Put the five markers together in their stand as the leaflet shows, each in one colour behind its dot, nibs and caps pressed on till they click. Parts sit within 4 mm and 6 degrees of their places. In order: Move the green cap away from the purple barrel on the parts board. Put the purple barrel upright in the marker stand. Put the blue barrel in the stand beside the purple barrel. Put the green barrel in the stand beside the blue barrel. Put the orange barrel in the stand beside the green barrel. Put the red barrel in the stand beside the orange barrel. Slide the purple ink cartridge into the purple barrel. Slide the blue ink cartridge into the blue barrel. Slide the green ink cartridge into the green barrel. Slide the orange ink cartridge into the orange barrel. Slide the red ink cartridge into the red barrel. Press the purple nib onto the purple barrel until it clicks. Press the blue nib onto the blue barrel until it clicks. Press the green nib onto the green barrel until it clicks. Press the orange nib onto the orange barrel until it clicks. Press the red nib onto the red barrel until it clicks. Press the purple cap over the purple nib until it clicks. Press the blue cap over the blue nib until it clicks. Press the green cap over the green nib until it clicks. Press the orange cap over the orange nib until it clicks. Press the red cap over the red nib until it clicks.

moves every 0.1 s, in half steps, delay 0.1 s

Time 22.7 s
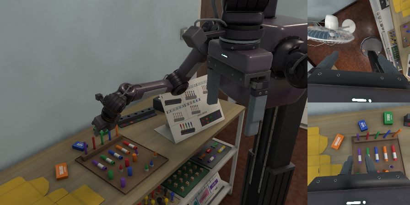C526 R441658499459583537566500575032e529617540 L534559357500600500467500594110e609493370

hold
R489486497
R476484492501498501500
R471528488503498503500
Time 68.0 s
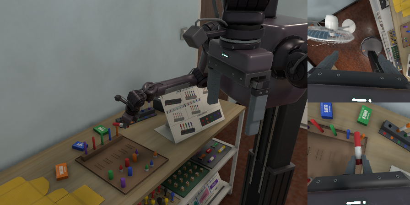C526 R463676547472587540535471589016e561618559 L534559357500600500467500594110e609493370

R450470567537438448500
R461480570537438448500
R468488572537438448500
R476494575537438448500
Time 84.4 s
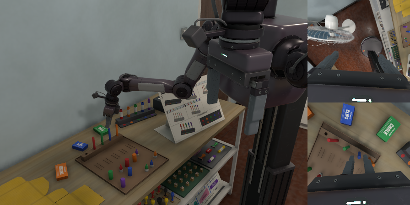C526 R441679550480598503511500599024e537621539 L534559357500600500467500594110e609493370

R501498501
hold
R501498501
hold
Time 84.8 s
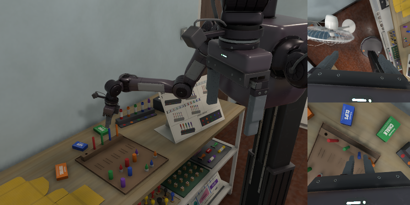C526 R441679550480598503511500599024e537621539 L534559357500600500467500594110e609493370

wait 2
R504506499
R507516499
R506522500
R503522500
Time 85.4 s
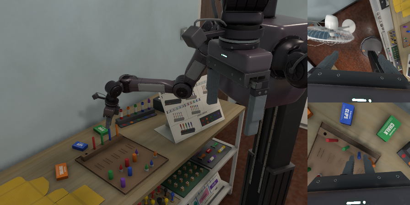C526 R442682550480598503511500599024e537621541 L534559357500600500467500594110e609493370

R503516500
R503510500500500500476
hold
hold
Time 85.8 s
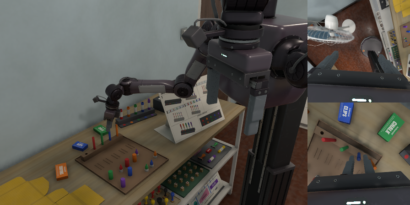C526 R442686550480598503511500599024e538621542 L534559357500600500467500594110e609493370

hold
hold
hold
R503496497
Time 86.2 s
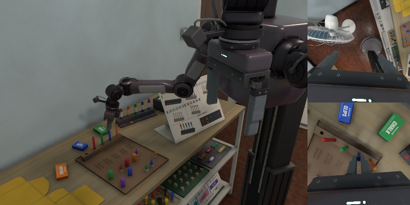C526 R442685550480598503511500599009e538621542 L534559357500600500467500594110e609493370

R501482499
R503468500
R501456499
R503448500500502500500
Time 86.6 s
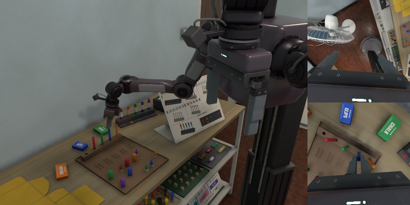C526 R442681550480598503511500599009e538621540 L534559357500600500467500594110e609493370

R501432513500508500500
R503422530499516499500
R506418564500534500500
R513422596500552500500
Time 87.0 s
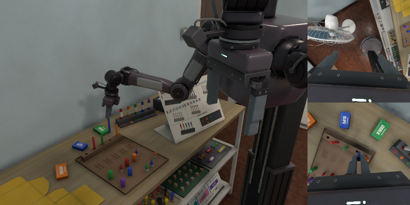C526 R442664558480598505525500597009e532621532 L534559357500600500467500594110e609493370

R522436617500564500500
R530454626500572500500
R542468631501576499500
R552478628501578499500
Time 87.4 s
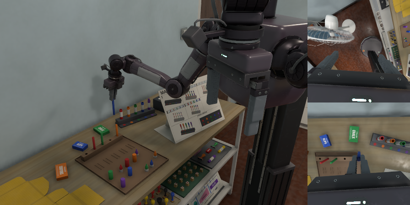C526 R448653585486598514571500570009e530618539 L534559357500600500467500594110e609493370

R563488621500580500500
R573494617501580501500
R582500609503578500500
R591506601501576499500
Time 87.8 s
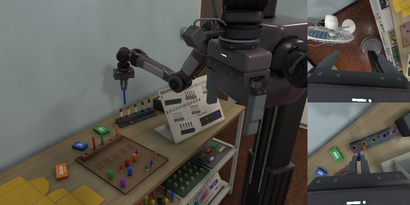C526 R463652611497598520599500517009e536617550 L534559358500600500467500594110e609493370

R595510592500572500500
R593516577501566501500
R569522553503546500500
R541526528501526499500
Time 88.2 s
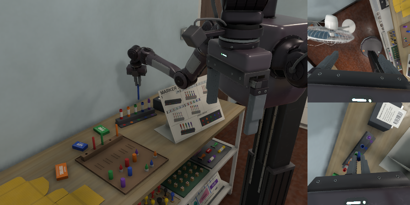C526 R482656628506598519595500470009e543616556 L534559358500600500467500594110e609493370

R519516510501512499500
hold
hold
hold
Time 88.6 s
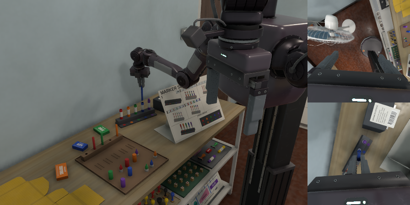C526 R484658629507598519593500465009e544616557 L534559357500600500467500594110e609493370

hold
hold
R503500497
hold
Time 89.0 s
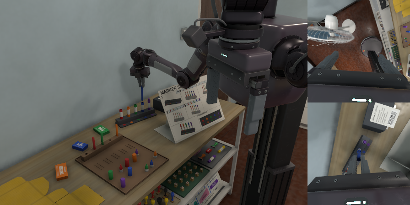C526 R484658629507598519594500465009e544616557 L534559358500600500467500594110e609493370

R503498497
hold
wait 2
R503502500
R504508502
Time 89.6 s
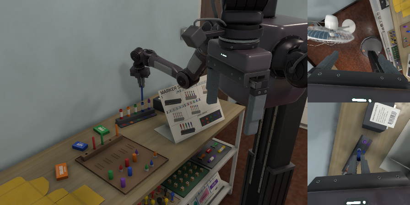C526 R484659629507598519594500465009e544616557 L534559358500600500467500594110e609493370

R504508502
R503508500
R501508499
R501508499
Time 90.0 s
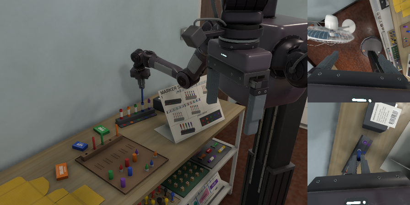C526 R484661630507598519594500465009e544616557 L534559358500600500467500594110e609493370

R504510499
R504510499
hold
hold
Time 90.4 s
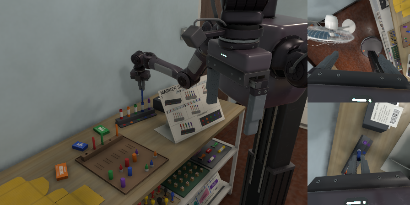C526 R484664630507598519594500465009e545616557 L534559358500600500467500594110e609493370

R501498499
hold
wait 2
R501510499
R501528499
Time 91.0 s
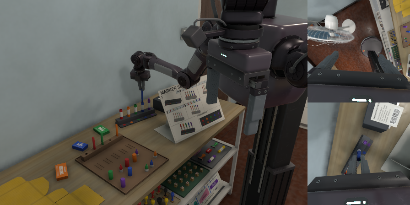C526 R484665630507598519594500465009e545616557 L534559358500600500467500594110e609493370

R501546499
R503556500
R501558499
R501554499
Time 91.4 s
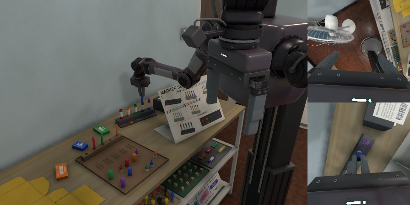C526 R484677630508598519594500465009e545616558 L534559358500600500467500594110e609493370

R503542497
R503526497500500500514
R503512497
hold
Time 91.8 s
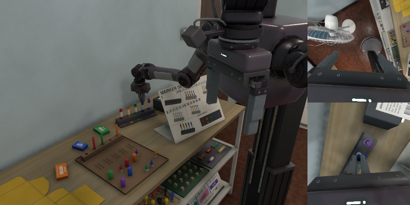C526 R484684630508598519594499465009e545615558 L534559358500600500467500594110e609493370

hold
hold
R503498500
R501494499
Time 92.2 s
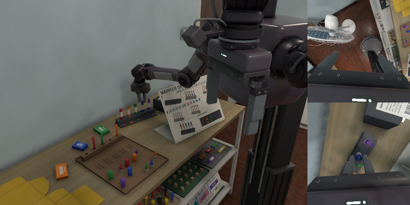C526 R484684630508598519594499465023e545615558 L534559358500600500467500594110e609493370

R497474494501496501500
R491456484500490503500
R467458451499474501500
R442472417499456499500
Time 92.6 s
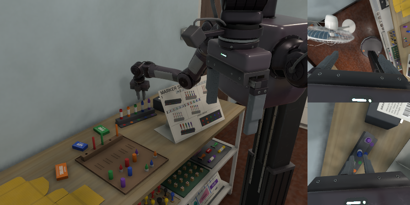C526 R480677625505598519597501474023e545618555 L534559358500600500467500594110e609493370

R429482400499446499500
R428484395500442500500
R430488391500442500500
R433490389497440500500
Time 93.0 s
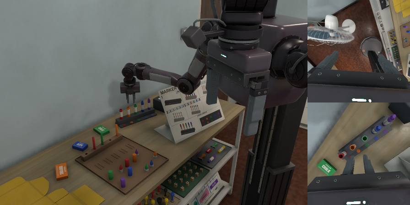C526 R464674602497598520599499517023e544621547 L534559357500600500467500594110e609493370

R435490389497440500500
R437492387499442501500
R440494385499442501500e473498479
R444496384499442499500
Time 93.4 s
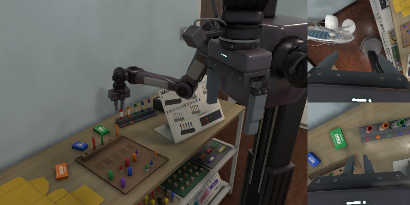C526 R449673577489598516581500559023e539622541 L534559357500600500467500594110e609493370

R444498384499442499500
R447502384497442500500
R452506387497444500500
R459512394499450501500
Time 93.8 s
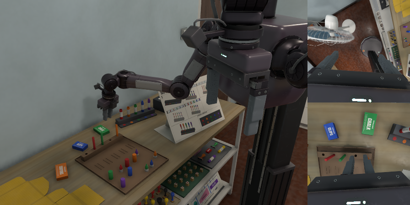C526 R437673551484598509547499588023e532620536 L534559357500600500467500594110e609493370

R474522426499466501500
R489530464499482501500
R498520489499492501500
hold
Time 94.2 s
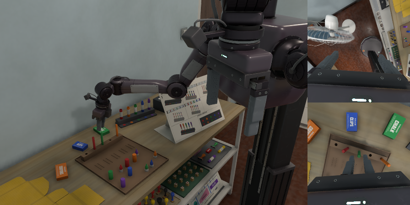C526 R433678540483598506531500595023e530619536 L534559357500600500467500594110e609493370

hold
hold
R501508499
R503520500500502497500
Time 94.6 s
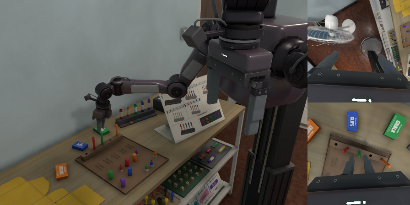C526 R433679540482598505531500595023e530619536 L534559357500600500467500594110e609493370

R503526503
R501524501500500500500
R503518500
R504510499499500501476
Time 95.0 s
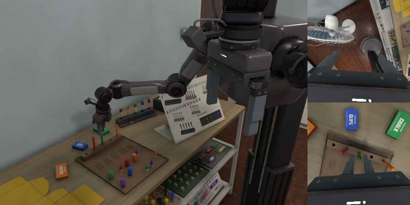C526 R433685540484599506531500595023e529618537 L534559357500600500467500594110e609493370

hold
hold
hold
hold
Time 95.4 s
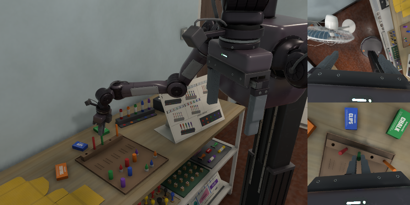C526 R433686540483598505531501595010e529618537 L534559357500600500467500594110e609493370

hold
R503496500
R503484500
R503468500
R501456499
